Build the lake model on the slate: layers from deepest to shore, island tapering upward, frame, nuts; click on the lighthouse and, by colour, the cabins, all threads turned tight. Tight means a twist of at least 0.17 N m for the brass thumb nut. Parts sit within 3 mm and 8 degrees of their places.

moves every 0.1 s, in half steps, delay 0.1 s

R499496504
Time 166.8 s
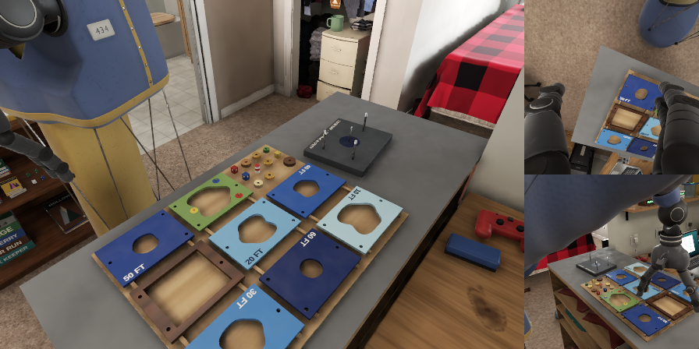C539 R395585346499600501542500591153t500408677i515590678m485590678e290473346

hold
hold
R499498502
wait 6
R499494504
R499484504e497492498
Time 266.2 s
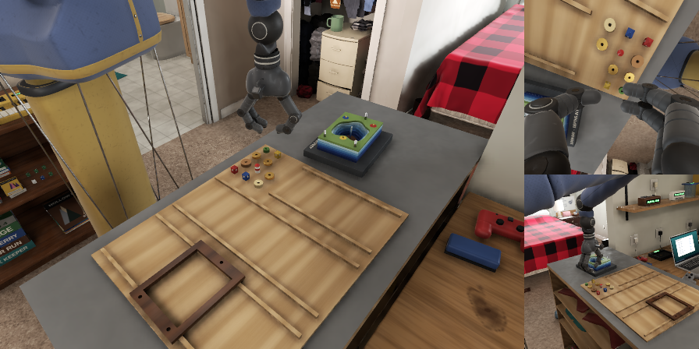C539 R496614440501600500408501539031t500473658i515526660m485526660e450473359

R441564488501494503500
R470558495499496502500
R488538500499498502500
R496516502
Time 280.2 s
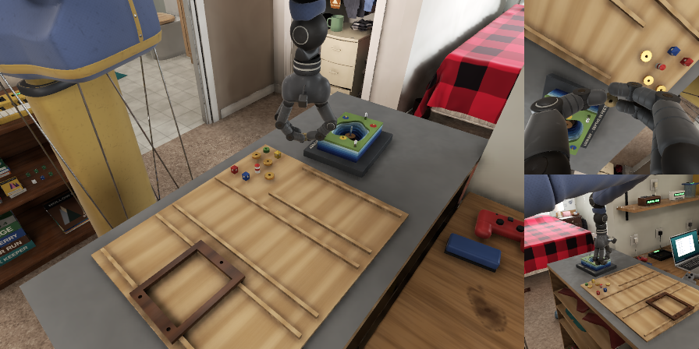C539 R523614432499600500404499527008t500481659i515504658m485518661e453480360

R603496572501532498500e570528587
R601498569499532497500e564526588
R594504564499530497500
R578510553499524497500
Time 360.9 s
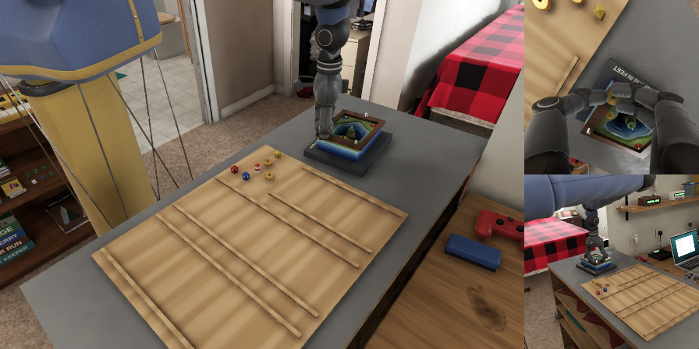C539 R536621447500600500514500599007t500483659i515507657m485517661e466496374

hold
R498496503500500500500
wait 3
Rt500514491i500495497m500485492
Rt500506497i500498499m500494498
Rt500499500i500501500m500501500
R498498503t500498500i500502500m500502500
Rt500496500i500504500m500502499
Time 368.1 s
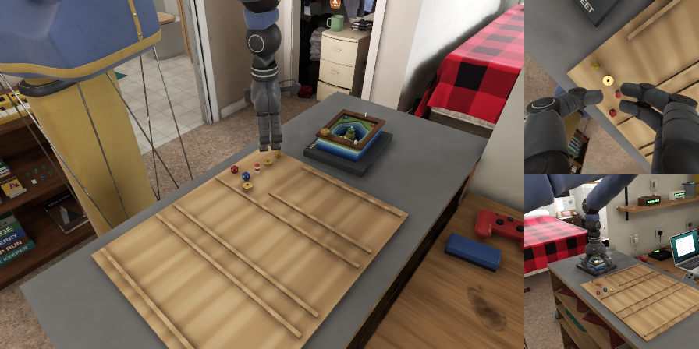C539 R497618434500600500519500402025t500476659i515522660m485523660e450468360

R497546508500486500500e504564486
R496532502e503540492
R499514502
hold
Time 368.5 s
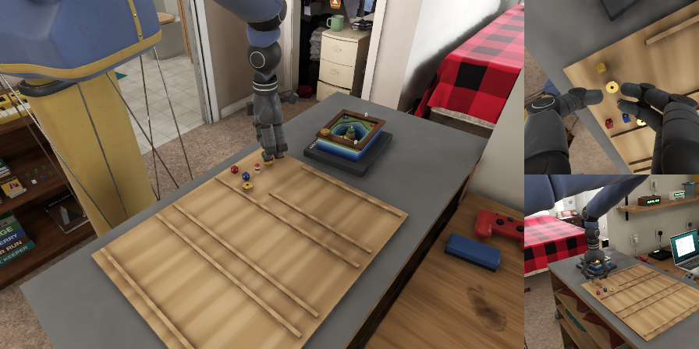C539 R497628436499600500532500405025t500476659i515522660m485523660e453480360

hold
hold
R498510503
R498524503
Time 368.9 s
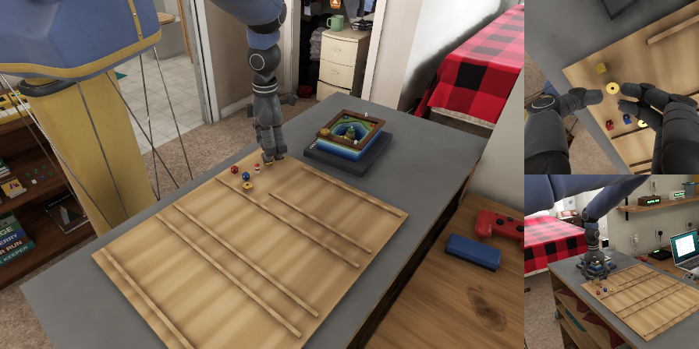C539 R497628436500600500532500405025t500476659i515522660m485523660e453480360

R498532503
R498534503
R498526503
R501516503t500504500i500496500m500496500
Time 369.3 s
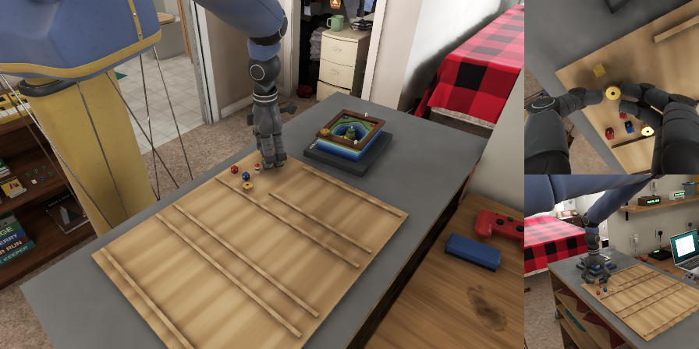C539 R496635436499600500532500405025t500476659i515522660m485523660e454485360

R501508503t500505500i500495500m500495500
Rt500505500i500495500m500495500
R498498503i500495500m500495500
Rt500498500i500495500m500495500
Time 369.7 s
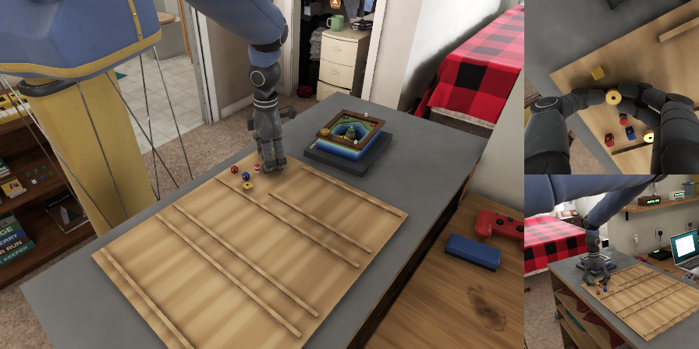C539 R497638436500600500532500405015t500480659i515518660m485518660e455487361

Rt500499499i500500499m500499499
Rt500502498i500500499m500499499
Rt500505497i500499498
Ri500498499m500499499
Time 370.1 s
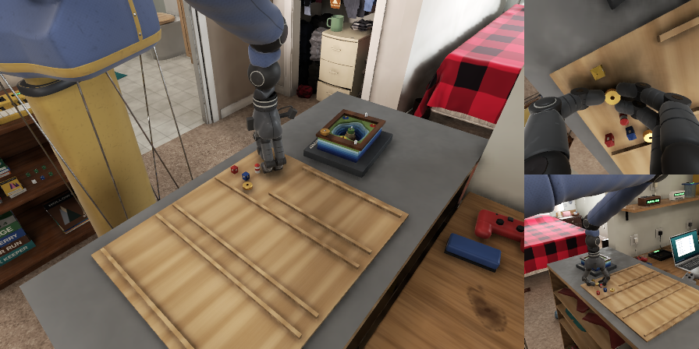C539 R496638436500600500532500405015t500479658i515516660m485516660e455487361

Rt500504499i500497499m500497499
hold
hold
Rt500504499i500496499m500496499
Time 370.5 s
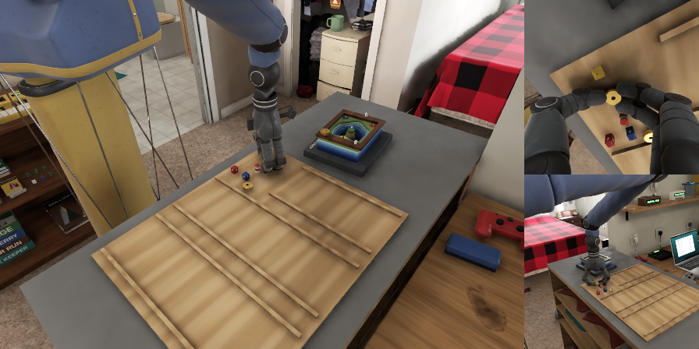C539 R496638436500600500532500405013t500481658i515516659m485517660e455487361

hold
R499496502
R499486502
R501472503
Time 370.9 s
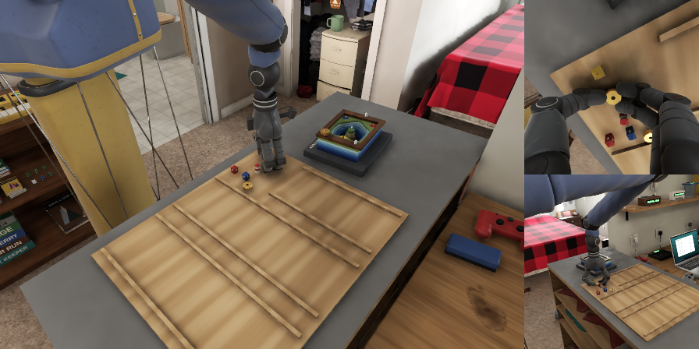C539 R496638436500600500532500405013t500481658i515516660m485516660e455487361

R502448504
R505428503500498500500e486448496
R523414501500496500500
R545414501500494500500
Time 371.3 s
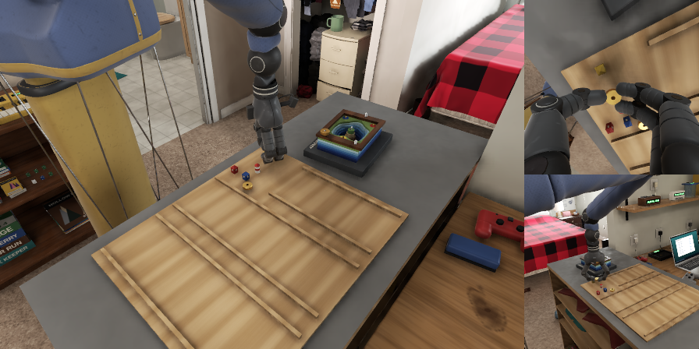C539 R497628436500600500533500405013t500481658i515516660m485516660e452479360

R574436501499490502500
R601460499499488502500
R615482499500486500500e539494550
R619492497498484499500
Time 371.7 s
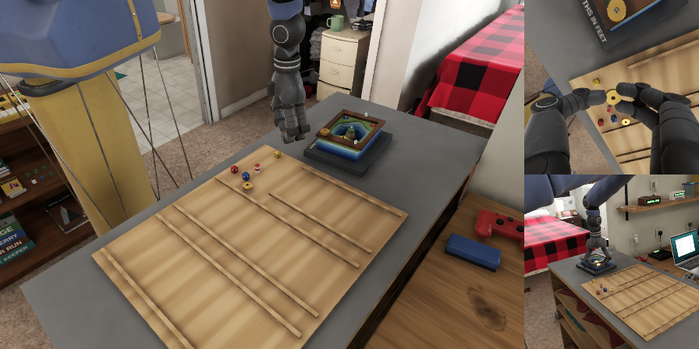C539 R513614436500600500539500408013t500481658i515516660m485516660e455470365

R621496498498484499500
R618498499499484497500
R604500499499486497500
R591504500499488497500
